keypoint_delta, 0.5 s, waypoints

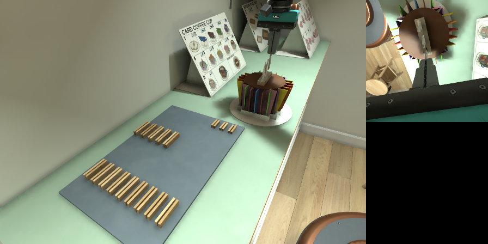R 291 243 752, 0 100 0, -84 0 54, 2. Camera 462, -3 57 82, 100 5 0

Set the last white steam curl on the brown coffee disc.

R499508500497500502505500497
